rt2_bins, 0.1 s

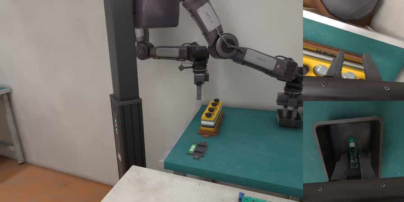R 525 -387 19, 0 0 -100, 68 -74 0, 22. L 233 -114 112, 0 0 -100, 59 81 0, 36. Base. Camera -402 -1006 446, 37 88 -31, 91 -41 -5

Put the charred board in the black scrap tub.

0 127 128 138 128 128 128 139 128 128 128 128 128 128 172 128 128 128
